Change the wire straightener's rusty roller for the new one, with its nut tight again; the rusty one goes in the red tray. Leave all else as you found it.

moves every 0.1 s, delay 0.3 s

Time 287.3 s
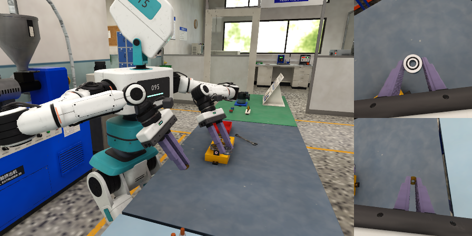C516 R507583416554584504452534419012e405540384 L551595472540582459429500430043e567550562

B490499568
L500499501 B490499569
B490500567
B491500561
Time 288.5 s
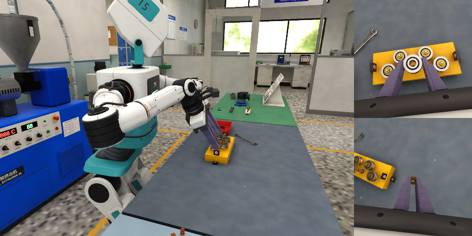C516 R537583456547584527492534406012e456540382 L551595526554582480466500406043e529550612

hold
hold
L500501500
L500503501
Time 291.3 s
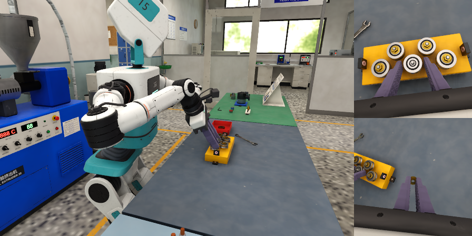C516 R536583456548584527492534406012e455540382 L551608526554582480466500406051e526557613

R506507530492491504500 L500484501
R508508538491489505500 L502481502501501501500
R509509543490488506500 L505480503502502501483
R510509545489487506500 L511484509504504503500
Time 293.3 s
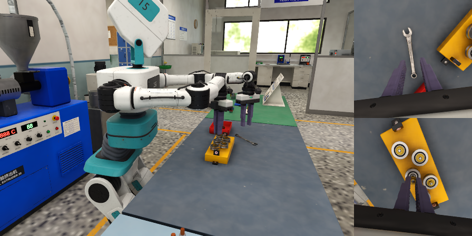C516 R551597526500600500559500420012e518537459 L597598562500600499409499458034e534539602

hold
R500502500
R500503500
R500506500
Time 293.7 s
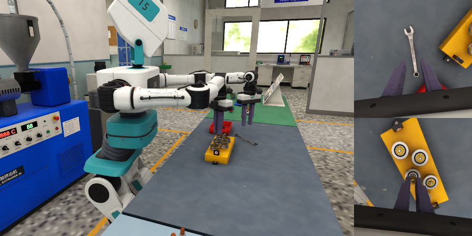C516 R551597526500600500559500420012e518537459 L597598562500600500409500458034e534539602

R500508500
R500508500
R500508500
R500507500500500501500
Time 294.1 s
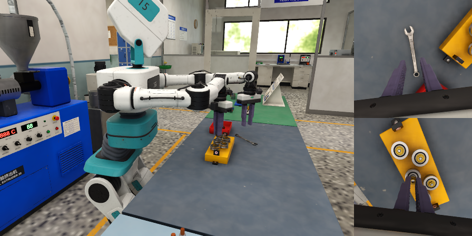C516 R550599526500600500559500419012e518538459 L597598563500600500409500458034e534539602

R500505500
R500504500
hold
hold
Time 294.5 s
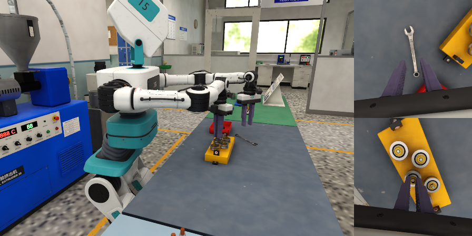C516 R551602526499600500559500419012e518540459 L597598563500600500409500458034e534539602

hold
R500503499500516500500
R500503500500533500500
R500503500500544500500
R500503500500552500500
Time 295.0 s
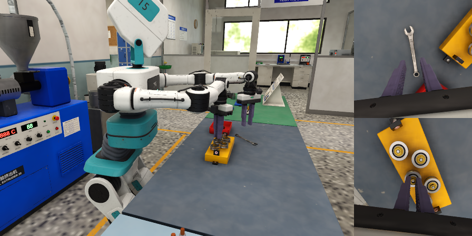C516 R551602526499600500551500414012e518540459 L597598563500600500409500458034e534539602

R500503499500555500500
R500503499500555500500
R500503499500555500500
R500503499500555500500
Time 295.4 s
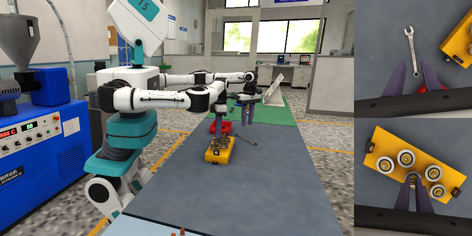C516 R551602526500600500479500402012e518540459 L597598563500600500409500458034e534539602

R500503499500555500500
R500503499500555500500
R500503499500555500500
R500503499500556500500
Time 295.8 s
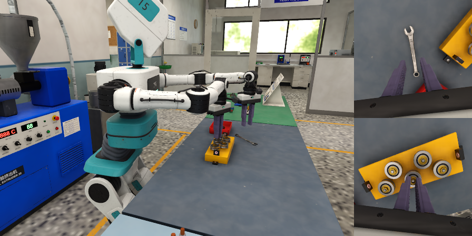C516 R551602526500600501413501450012e518541459 L597598563500600500409500458034e534539602

R500503499500556500500
R500503499500555500500e500506501
R499503499500555500500
R499503499500555500500
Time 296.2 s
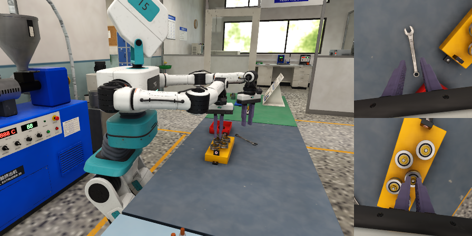C516 R551602526501600501402501522012e518541459 L597598563500600500409500458034e534539602

R499503499500555501500
R499503499500555501500
R499502499500555501500
R499501499499555501500
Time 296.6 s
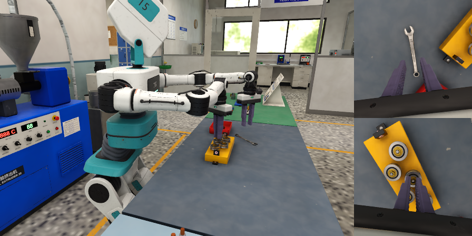C516 R551602526501600500461500592012e518543459 L597598563500600500409500458034e534539602

R499501499499555501500e499507503
R499500499500555500500
R499500499500555500500
R499499499500554501500
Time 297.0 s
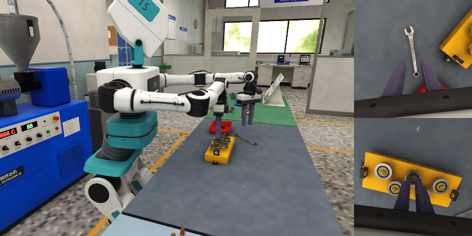C516 R551602526500600500543500590012e517545459 L597598563500600500409500458034e534539602

R499498499500548501500
R499498500499538500510
R499498500499522500507
hold
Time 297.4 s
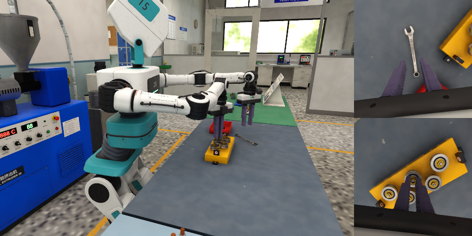C516 R551603526500600500595500532012e517547460 L597598563500600500409500458034e534539602

hold
R500498500500497500500
R500499500500484500500
R500500500500468500500
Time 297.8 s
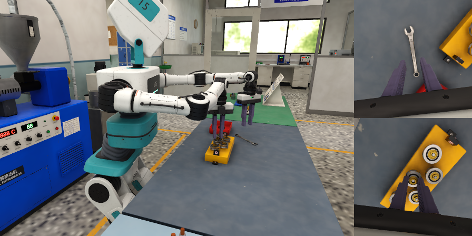C516 R551602526500600500599500513019e517547460 L597597562500600500409500458034e534539602

R500501500500455500500
R500500500500448500500
R500500500500446500500
R501500500500446500500
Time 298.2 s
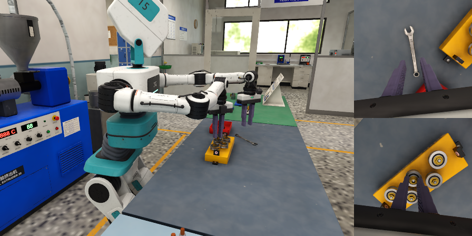C516 R551602526500600499589500546019e517546460 L597598562500600500409500458034e534539602

R501500500500446500500
R500500500500445500500
R500500500500445500500e500501499
R500500500500446500500
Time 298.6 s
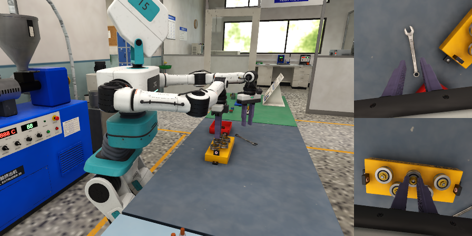C516 R551602526500600500526500597019e518544459 L597598563500600500409500458034e534539602

R500500500500446500500 L500500500
R500500500500445500500
R500500500500445501500
R500500500500445500500
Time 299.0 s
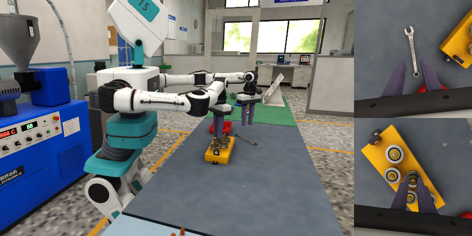C516 R551602526501600500445501584019e518543459 L597598563500600500409500458034e534539602

R500500500500445500500
R500501500500446500500
R500501500500446500500
R500500500500445500500
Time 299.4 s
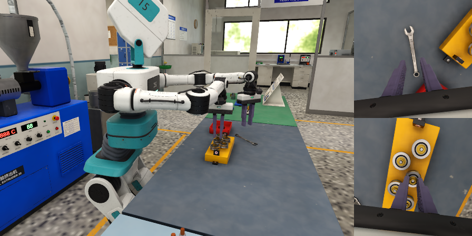C516 R551602526501600500401501514019e518542459 L597598563500600500409500458034e534539602

R500499500500445500500
R500500500500445500500
R500500500500445501500
R500500500500446501500
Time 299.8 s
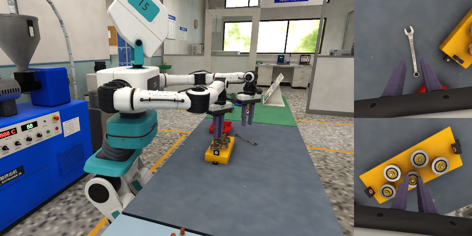C516 R551602526500600501431501428019e518540458 L597598563500600500409500458034e534539602

R500500500500446500500
R500500500500447499500
R500500500500452500500
R500500500500461500481
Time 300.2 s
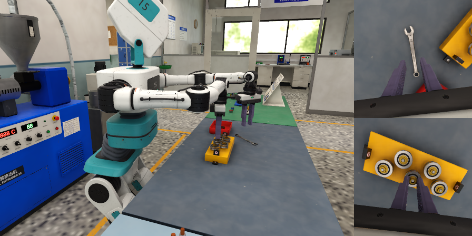C516 R551602526499600501497501400019e518540458 L597598563500600500409500458034e534539602

R500500500500478500500
R500500500500493500500
hold
hold
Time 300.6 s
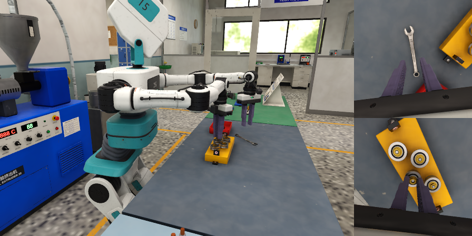C516 R551602526499600500560501420013e518539459 L597598563500600500409500458034e534539602

hold
R500500500500517500500
R500501500500534500500e500504500
R500501500500545500500
R500501500500551500500
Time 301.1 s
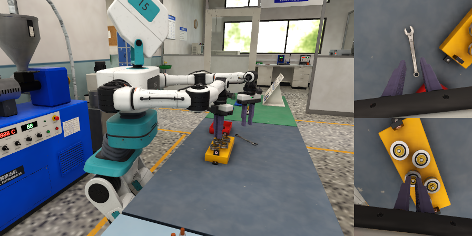C516 R551602526499600500552501415012e518539459 L597598563500600500409500458034e534539602

R500501499500554500500
R500501499500555500500
R500501499500555500500
R500501499500555501500
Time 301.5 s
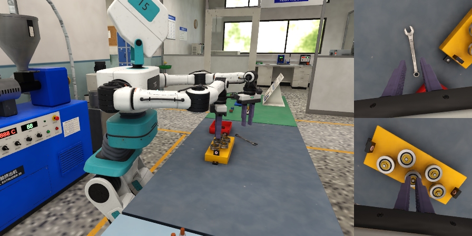C516 R551602526500600501490501400012e518540458 L597598563500600500409500458034e534539602

R500501499500555501500
R500501499499554500500e500504502
R500501499499554500500
R500501499500555500500
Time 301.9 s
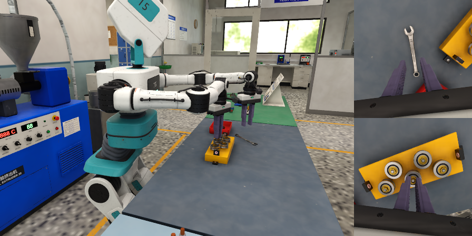C516 R551602526500600501413500451012e518540458 L597598563500600500409500458034e534539602

R500501499500555500500
R500501499500555500500
R499501499500555500500
R499501499500555500500
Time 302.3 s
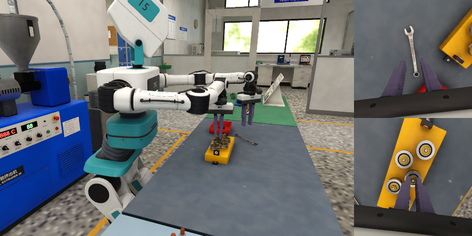C516 R551602526501600501405500532012e518542459 L597598563500600500409500458034e534539602

R499501499499555501500e499506502
R499501499499554501500
R499501499500554500500
R499501499500555500500
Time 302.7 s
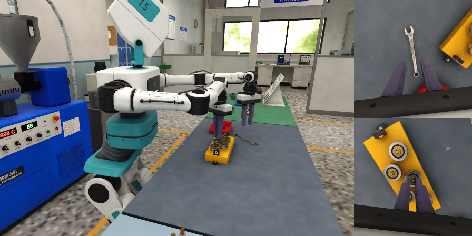C516 R551602526501600500461500592012e518543459 L597598563500600500409500458034e534539602

R499501499500555501500
R499501499500555501500
R499501499499555501500
R499501499499553501500
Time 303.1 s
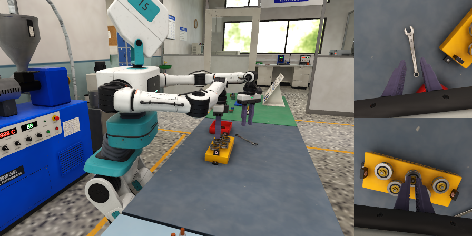C516 R551602526501600500533500594012e518544459 L597598563500600500409500458034e534539602

R499501499500547500500e500506502
R499501500500539500510
R499501500500523501507
hold
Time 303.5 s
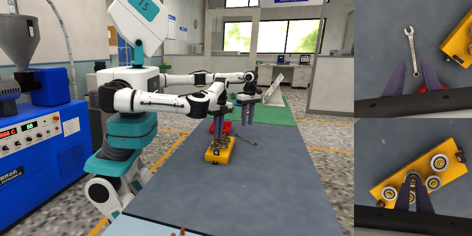C516 R551602526500600500592500540012e517545460 L597598563500600500409500458034e534539602

R500500500
R500499500500497500500
R500499500500483500500
R500500500500468500500
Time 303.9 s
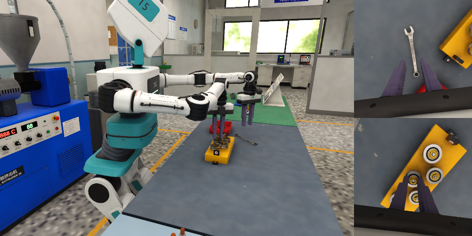C516 R551603526500600500599500512019e517547460 L597598562500600500409500458034e534539602

R501500500500456500500
R500500501500449500500
R500500501500446500500
R500500500500445500500
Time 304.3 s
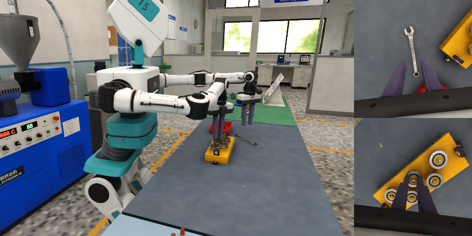C516 R551603526500600500584501554019e517546460 L597598563500600500409500458034e534539602

R500500500500445500500
R500500500501445500500
R500500500501445500500
R500500500500446500500
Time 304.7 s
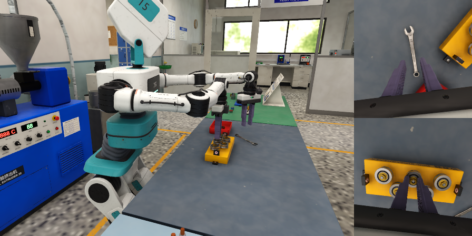C516 R551603526500600499526501596019e518544460 L597598563500600500409500458034e534539602

R500500500500446500500
R501500500500445500500
R501500500500445500500e500500500
R500500500500446500500
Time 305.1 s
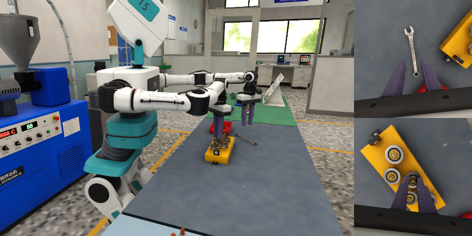C516 R551603526500600500446500584019e518542459 L597598563500600500409500458034e534539602

R499501500500446500500
R500500500500445500500
R500500500500445501500
R500500500500446501500
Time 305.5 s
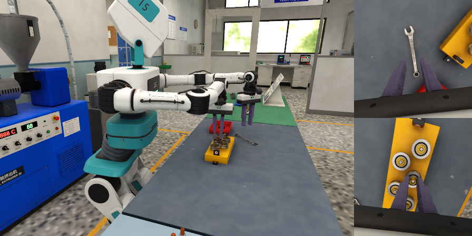C516 R551603526501600500400501505019e518542459 L597598563500600500409500458034e534539602

R500500500500445500500
R500500500500445500500
R500500500500446500500
R500500500500446500500
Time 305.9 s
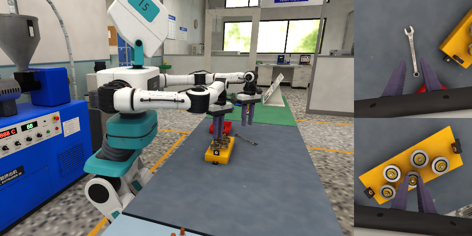C516 R551603526500600500423500436019e518541459 L597598563500600500409500458034e534539602

R500500500500445500500
R500500500500446500500
R500500500500452500500
R500500500500462500481
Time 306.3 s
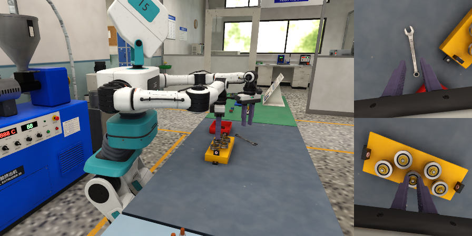C516 R551603526500600500508500400019e518540458 L597598563500600500409500458034e534539602

R500500499500478500500
hold
hold
hold
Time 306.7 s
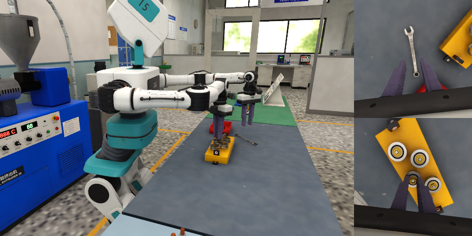C516 R551603526500600500560500420019e518539458 L597598563500600500409500458034e534539602

hold
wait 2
R500501500500516500500
R500501500500534500500
R500501500500545500500e500503500
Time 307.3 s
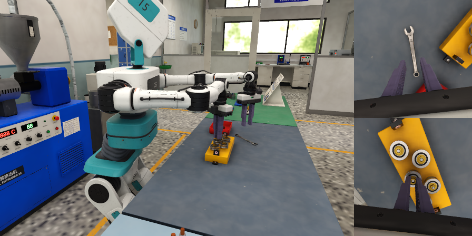C516 R551603526500600500560501420012e518539458 L597598563500600500409500458034e534539602

R500501500500551501500
R501501500500554501500
R501501499500554500500
R501501499499555500500
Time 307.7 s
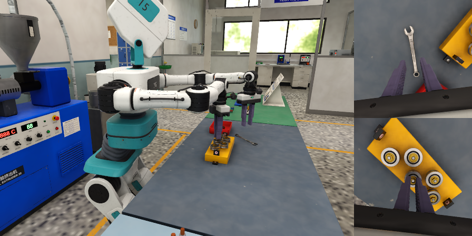C516 R550603526500600501520501402012e518540458 L597598563500600500409500458034e534539602

R501501499499555500500e499506500
R500501499500555500500
R500501499500555500500
R500501498499554500500
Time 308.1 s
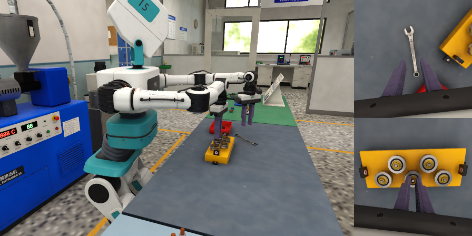C516 R551603526499600500433500426012e518541459 L597598563500600500409500458034e534539602

R500501498499554500500
R500501498499555500500
R500501498499555500500
R499501498499555500500
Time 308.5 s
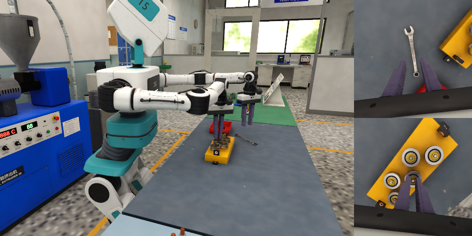C516 R551603526500600501400500501012e518542459 L597598563500600500409500458034e534539602

R499501498499554500500
R499501498499554500500
R499501499500555500500
R499501499500555500500
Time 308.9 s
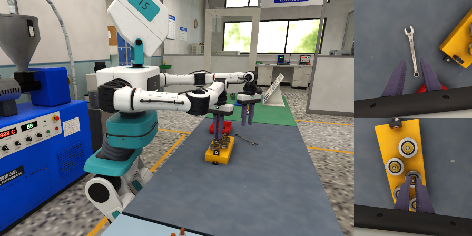C516 R551603526501600500434500575012e518543459 L597598563500600500409500458034e534539602

R499501499499554501500
R498501499500554501500e500507503
R498501499500555500500
R498501499500555501500
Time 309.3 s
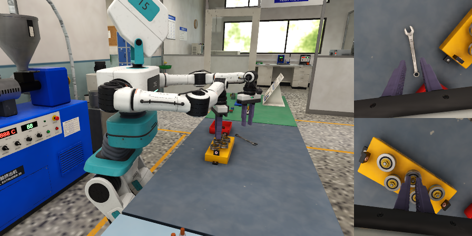C516 R551603526501600500513500599012e518544459 L597598563500600500409500458034e534539602

R499501500500553501500
R499501500499547501500
R499501500500539501510
R499501500500522500507
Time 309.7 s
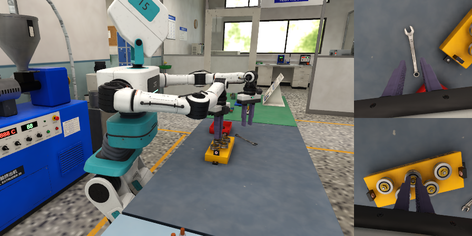C516 R551603526500600500582500557012e517546460 L597598563500600500409500458034e534539602

R499501500500507500500
hold
hold
hold
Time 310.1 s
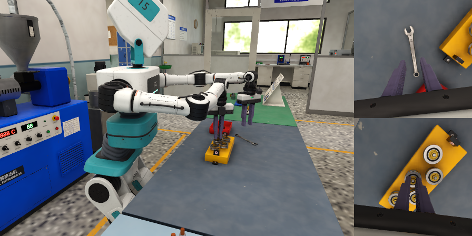C516 R551603526500600500599500513012e517547460 L597598563500600500409500458034e534539602

R500499501500497500500
R500499501500483500500
R500500500500468500500
R501500500500456500500
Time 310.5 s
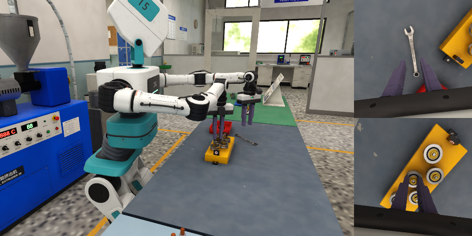C516 R551603526500600500599500513019e517547460 L597598562500600500409500458034e534539602

R500500500500448500500
R500500500500446500500
R500500500500446500500
R500500500500445500500
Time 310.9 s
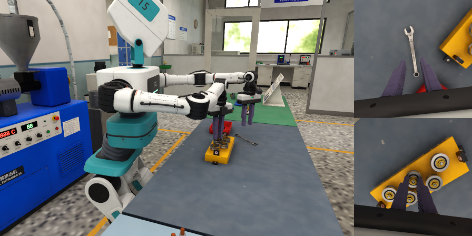C516 R551603526500600500578500563019e517545460 L597598563500600500409500458034e534539602

R500500500500445500500
R500500500500446500500e500500499
R500500500500446500500
R500500500500445500500
